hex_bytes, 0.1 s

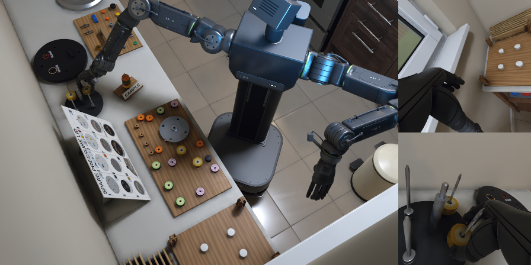R -484 1454 990, -9 96 -26, -94 0 35, 38, tips 14 15 105, 20 65 106, 5 66 105, -9 36 47, -18 35 43. L 405 1199 449, 0 100 0, 33 0 94, 81, tips 13 10 103, 18 -89 104, 3 -90 105, -11 -90 102, -24 -88 86. Base. Camera 1515, 2 88 47, 100 -2 0

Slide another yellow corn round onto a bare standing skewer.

8447D771380A7FB7E57BD8008008008008158008008008008008008008008008008067FE800800800800000800800800800800800800800800800800800800800800800800800
